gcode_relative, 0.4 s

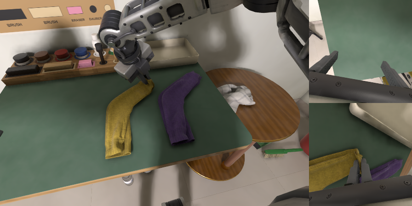R 517 -96 819, 21 -35 -91, 49 -77 41, 6. L 369 304 889, 23 -10 -97, -40 -91 0, 110. Base. Head -15 48. Camera 116 -20 1149, 65 -17 -74, -26 -97 0

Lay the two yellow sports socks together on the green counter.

T1 G91 G1 X-3.0 Y5.4 Z0.6 A-4.4 B-2.9 C0.1 S6.4
